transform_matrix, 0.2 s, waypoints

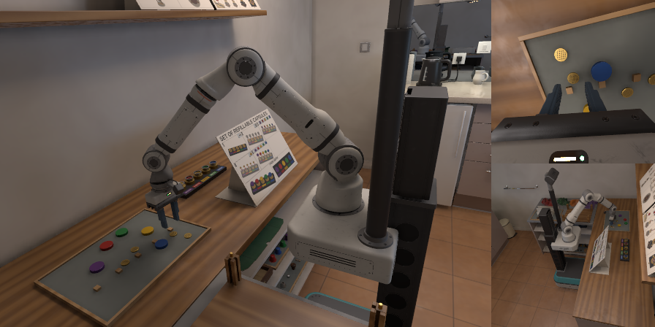R 530 294 64, -1 -1 -100, 14 99 -1, 39. Base. Camera -135 900 625, 47 -79 -40, -87 -48 -8
matrix: -0.990 0.142 -0.006 0.530 0.142 0.990 -0.005 0.294 0.005 -0.006 -1.000 0.064; gripper: 0.039
base: 0.000 0.000 0.000

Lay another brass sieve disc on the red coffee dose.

matrix: -0.990 0.142 -0.005 0.530 0.142 0.990 0.000 0.294 0.005 0.000 -1.000 0.064
